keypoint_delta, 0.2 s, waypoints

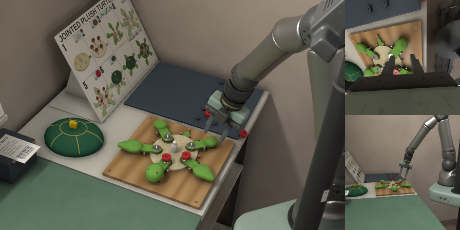R 187 1031 1272, -25 96 10, 85 26 -46, 40. Base. Camera 1104, 4 61 79, 100 -6 0

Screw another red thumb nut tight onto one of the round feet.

R531507513482491489492498522 B500500500
